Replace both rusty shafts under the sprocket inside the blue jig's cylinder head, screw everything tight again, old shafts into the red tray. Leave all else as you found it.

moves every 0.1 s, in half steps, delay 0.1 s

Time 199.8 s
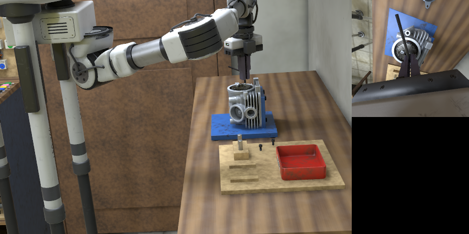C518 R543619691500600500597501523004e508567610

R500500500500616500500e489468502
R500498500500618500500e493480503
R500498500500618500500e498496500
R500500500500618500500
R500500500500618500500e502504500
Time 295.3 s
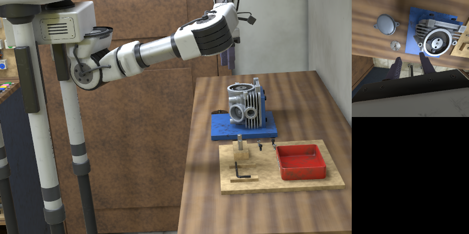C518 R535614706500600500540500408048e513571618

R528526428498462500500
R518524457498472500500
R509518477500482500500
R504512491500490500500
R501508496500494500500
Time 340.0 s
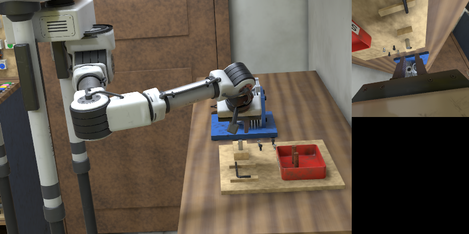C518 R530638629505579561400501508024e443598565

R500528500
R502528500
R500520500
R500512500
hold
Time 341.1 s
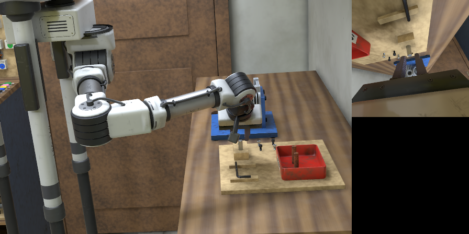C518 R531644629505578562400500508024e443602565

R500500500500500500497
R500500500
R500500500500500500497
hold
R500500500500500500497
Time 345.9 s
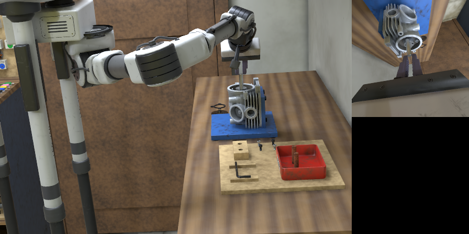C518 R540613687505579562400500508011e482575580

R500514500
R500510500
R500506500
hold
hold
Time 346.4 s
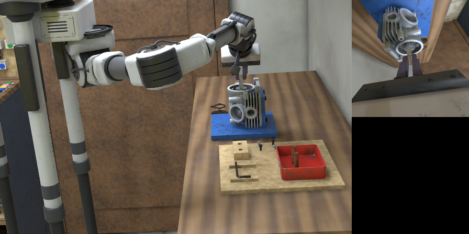C518 R539617687505579562400500508011e482576580

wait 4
R500502500
hold
R500502500
R500502500
R500504500
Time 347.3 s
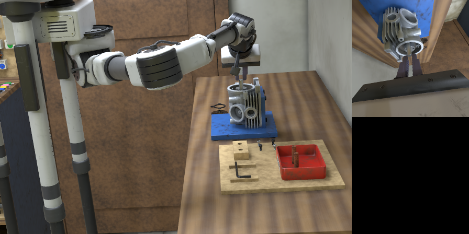C518 R539617687505579562400500508011e482577580

R500504500498500500500
hold
R500502500
hold
R500502500
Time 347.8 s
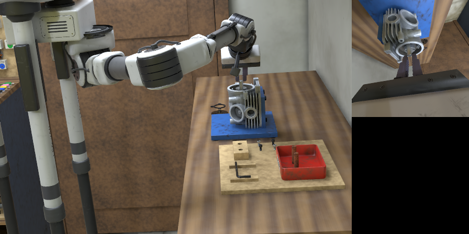C518 R539618687505579561400501508011e482576580

hold
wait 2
R500504500
R500508500e500498500
R500514500e498502498
R500518500e498504498
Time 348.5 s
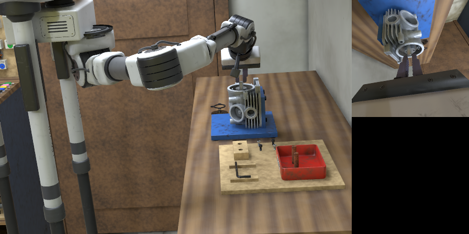C518 R540619687505579561400501508011e482577580

R500520500
R500518500
R500520500
R500518500
R500514500
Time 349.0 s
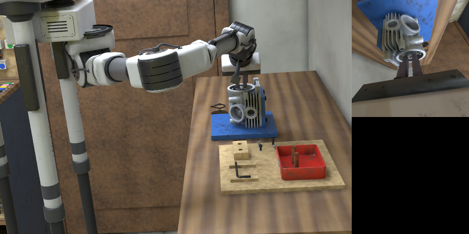C518 R540624687505579561400501508011e483578580

R500510500
R500506500
R500504500
hold
hold
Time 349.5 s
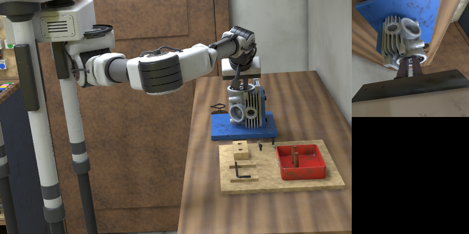C518 R539627687505579561400501508011e483580580

R500502500500500500504
R500500500
hold
hold
hold
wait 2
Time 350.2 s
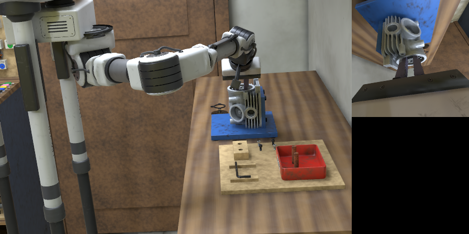C518 R539627687505579561400501508015e483580580

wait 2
R500496500
R500492500
R500484500
R500480500
hold
R500496500
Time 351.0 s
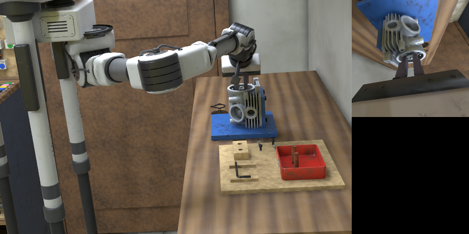C518 R539624687505579561400501508015e483579580

hold
hold
R499482504497492493536
R498464510493482486500
R496454520488472479500e522464523
R493454531485462476500e532460532
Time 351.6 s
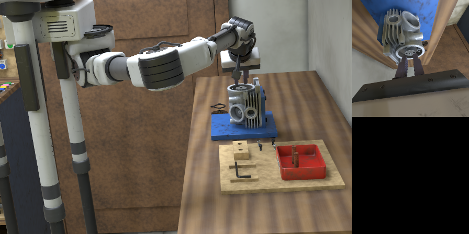C518 R539619688505580559400506501023e484577581

R491462543483456474500e542466542
R490474553484452472500e547470549
R488486557482452471500
R487492559481450473500
R487498561482450478500
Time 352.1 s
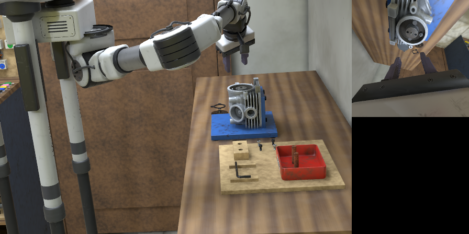C518 R537611700504588548412526460051e494567592

R488504563484450478500
R488510565484448478500e546484571
R486514564482448480500
R486520564481448482500
R486526564483448484500
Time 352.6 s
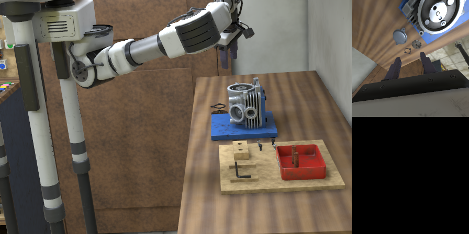C518 R534612717503594534449531420051e508563611

R486530564485446486500
R486536564484446488500e532504587
R486542563484446488500e528506588
R487546561484444490500e524514585
R487554559483444492500e522522589
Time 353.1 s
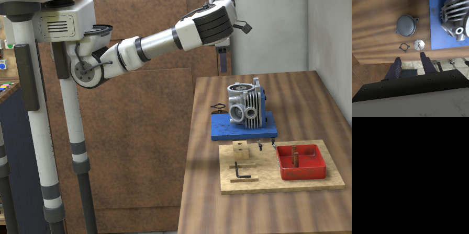C518 R530621734501598520499520402051e517564634

R490562555483446492500e518530588
R491574551485446495500e514536579
R491582543486448497500e510542576
R493578531488458497500e506538557
R496568518492468498500e504534538
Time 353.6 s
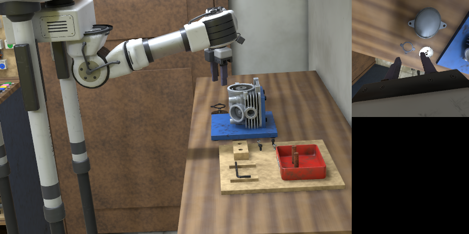C518 R527639749500600505549504413051e522573657

R498550508496480499500e502524519
R498532502498488500500
R500518500498494500500
R500510502
R500504500500498500500
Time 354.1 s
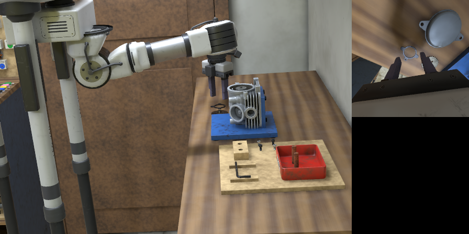C518 R527652751500600500564500423051e522579663

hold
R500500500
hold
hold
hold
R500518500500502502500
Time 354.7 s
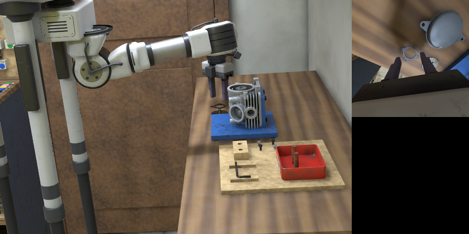C518 R527652751500600500565500424051e523580663

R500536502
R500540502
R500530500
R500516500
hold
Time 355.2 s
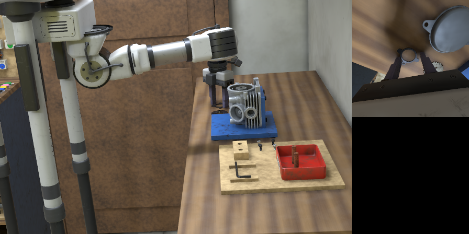C518 R527659751499600500564500423051e523584664

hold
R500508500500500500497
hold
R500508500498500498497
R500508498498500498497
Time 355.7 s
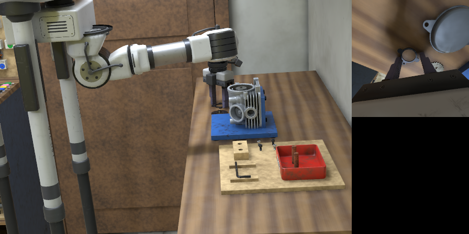C518 R527659752499600500564501423048e523584664

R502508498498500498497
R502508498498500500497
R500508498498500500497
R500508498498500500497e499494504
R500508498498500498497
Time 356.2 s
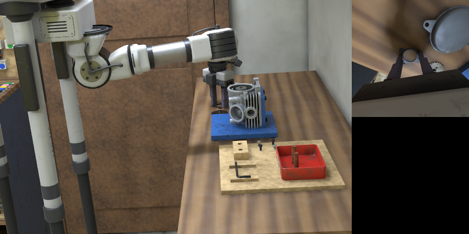C518 R527659752499600500564501424042e523584664

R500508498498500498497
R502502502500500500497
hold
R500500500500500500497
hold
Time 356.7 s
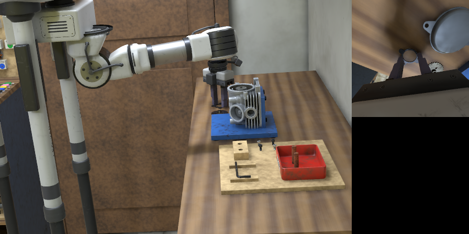C518 R527659752499600500564500424034e523583665

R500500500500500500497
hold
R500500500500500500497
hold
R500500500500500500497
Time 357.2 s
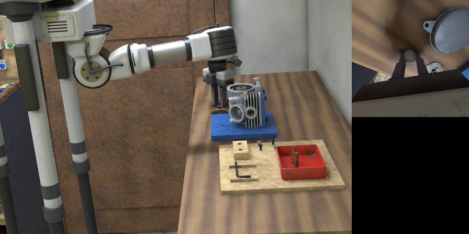C518 R527659752500600500564500424028e523583665

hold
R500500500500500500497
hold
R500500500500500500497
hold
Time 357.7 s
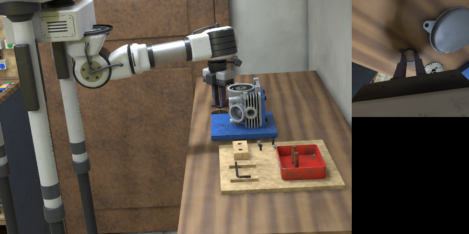C518 R527659752500600500564500424019e523583665

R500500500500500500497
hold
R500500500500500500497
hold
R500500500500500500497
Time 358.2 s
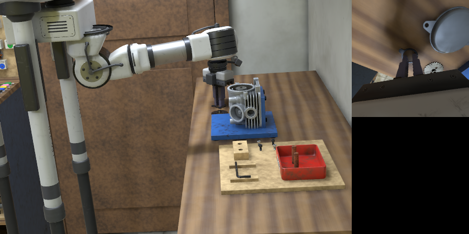C518 R527659752500600500564500424013e523583665

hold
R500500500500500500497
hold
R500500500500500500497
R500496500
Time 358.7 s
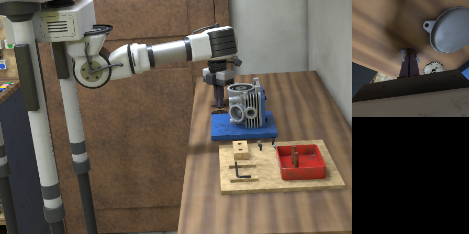C518 R527659752500600500564500424000e523583665

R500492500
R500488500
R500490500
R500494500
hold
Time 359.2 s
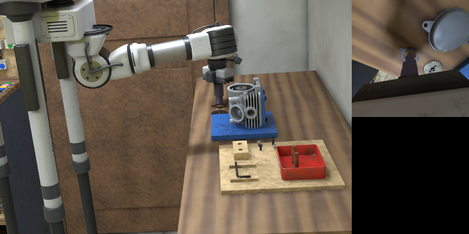C518 R527657752500600500564500424000e523582664

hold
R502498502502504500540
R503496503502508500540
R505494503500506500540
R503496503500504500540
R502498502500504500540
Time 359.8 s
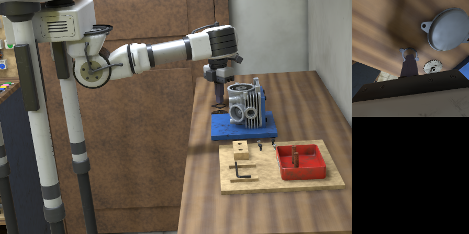C518 R528656752499600500562501421002e523582664

R502498500500504500533
hold
R500500500
hold
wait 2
R500512500
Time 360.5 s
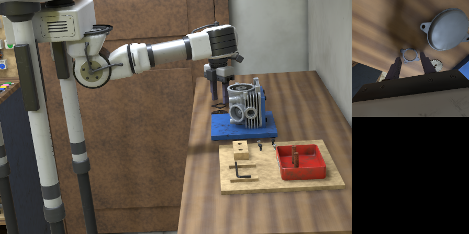C518 R528656753499600500560501420049e523582664

R500524500
R500524500
R500518502500498498500
Re499494504
R500506500500500500500
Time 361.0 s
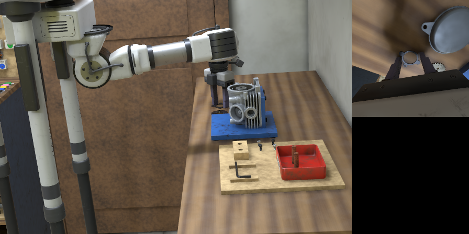C518 R528660753500600500560500420049e523585665

hold
hold
R500502500
hold
hold
R500500500500500500497
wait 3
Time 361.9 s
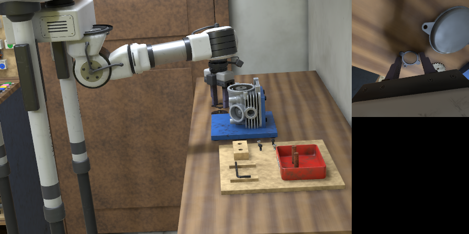C518 R528660753500600500560500420049e523583665

R500500500500500500497
hold
R500500500500500500497
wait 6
R500496500
R500490500
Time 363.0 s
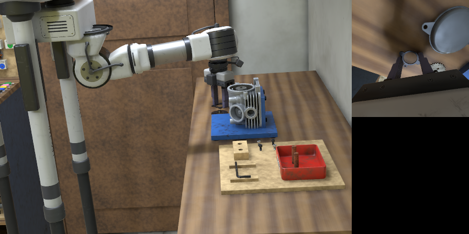C518 R528660753500600500560500420042e523583665

R500482500
R500468498
R501450494
R503428484500498500500e497460477
R506412471e495450466
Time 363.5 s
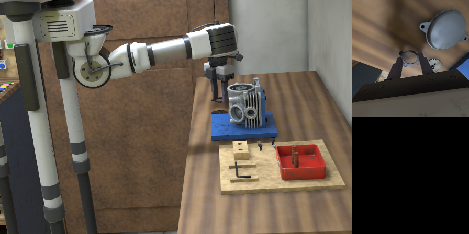C518 R528651752500600500560500420042e522578663

R510406455500498500500e494450452
R513412439e492454441
R516422426500498500500e489458428
R518430416e486466423
R520440408500498502500e481472416
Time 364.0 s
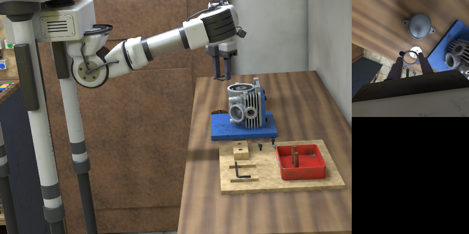C518 R531629739500600501561500421042e521567650

R521452404500496502500e478478413
R522464400498496500500e474486411
R521474396e470492410
R521488394500498500500e466500411
R522500398500496502500e465508415
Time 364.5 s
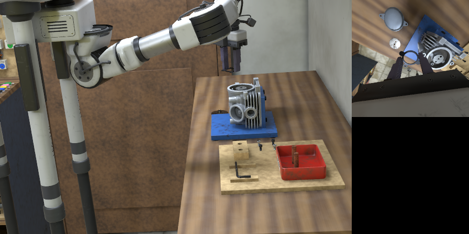C518 R536617709500600500564500423042e512562620

R518516416e472516432
R513528439498498500500e480518453
R508530465e489516473
R503526484e497512487
R501518494500500500500
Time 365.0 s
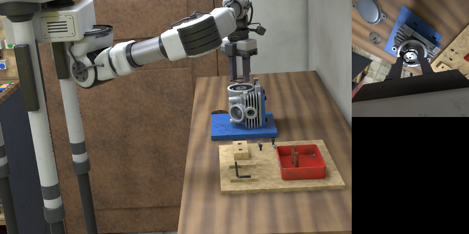C518 R540622692500600500565500424042e507566609

R500512498
hold
hold
hold
hold
hold
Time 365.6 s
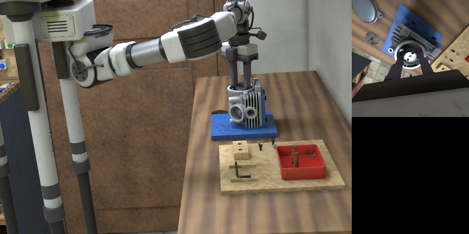C518 R540624691500600500565500424042e507567608

R500504500
R500506500
R500506500500498500500
R500506500
hold
hold
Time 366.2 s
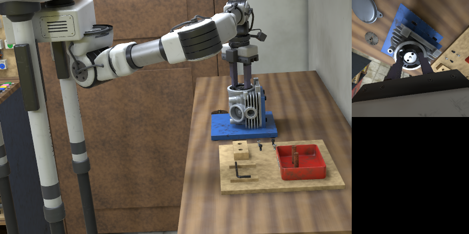C518 R540626691500600500566500425042e508568608

hold
R500500500500502500500
R500502500
R500504500
hold
R500504500
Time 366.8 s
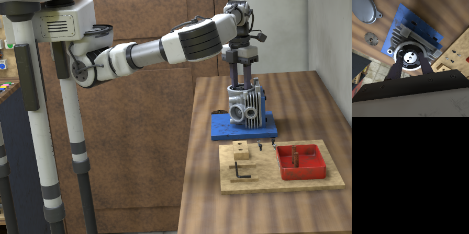C518 R540626691500600500565500424042e508569608

hold
R500502500
hold
hold
R500502500
R500504500
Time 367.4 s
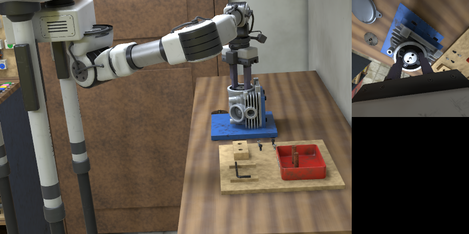C518 R540627691500600500565500424042e508569608

R500506500
hold
R500502500
hold
hold
R500500500500500500505
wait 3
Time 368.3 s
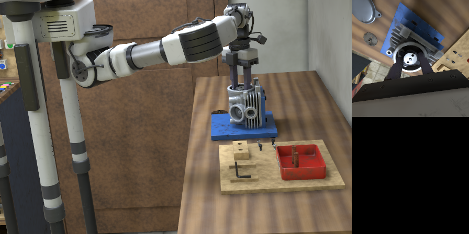C518 R540628691500600500565500424042e508569608

hold
hold
R500496500
R500490500
R500484500
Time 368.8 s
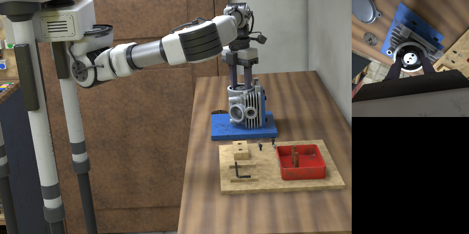C518 R540627691500600500565500424047e508569608

R500478500
R500474500
R500472500e495480503
R500478500
hold
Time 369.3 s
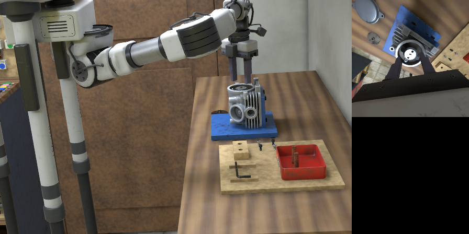C518 R540620691500600500565500424047e507565608

hold
hold
R495488513500512500478
R487474532500524500500
R476468562500538500500
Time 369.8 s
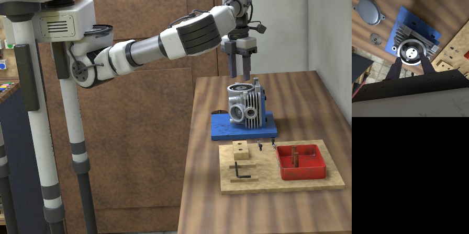C518 R539618695500600500558500419040e508563611

R466470589500548500500
R459490606500552500500e537494586
R458516610500552500500
R462550598500550500500
R468578583500544500500
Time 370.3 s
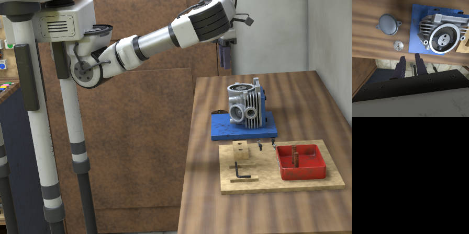C518 R529619721500600499516499401025e516561633

R477600560502534500500e523534556
R485610540502524500500e519542537
R491600523502516500500e515544524
R494582511502510500500e511540515
R497558503500506500500e507528506
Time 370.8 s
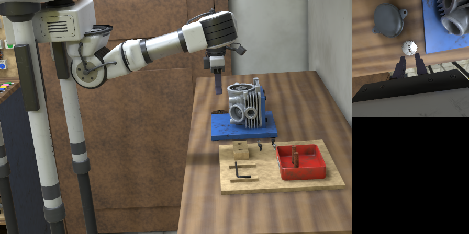C518 R525643731499600500495500400025e520569643

R500536500500504500500e504516501
R500520500
R500512500
R500506500
hold
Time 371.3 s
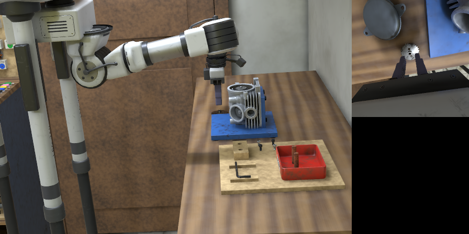C518 R525651731499600500492500400025e522574644

R500500500
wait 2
R500520500
R502538502
R502540502
R500528500
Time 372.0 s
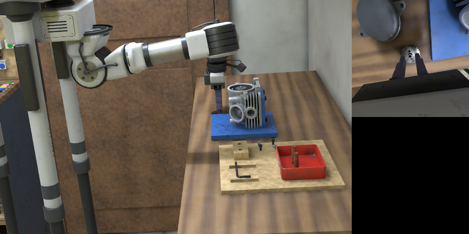C518 R525656732499600500493500400025e522577645

R498516498
hold
R502500500
hold
R500498500500500500475
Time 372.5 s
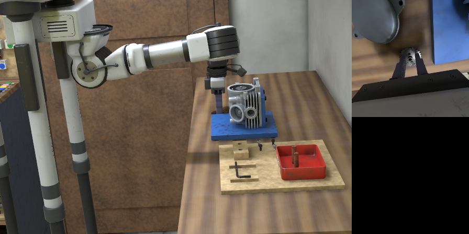C518 R525659732499600500493500400025e522579645

R500500500
hold
hold
hold
hold
hold
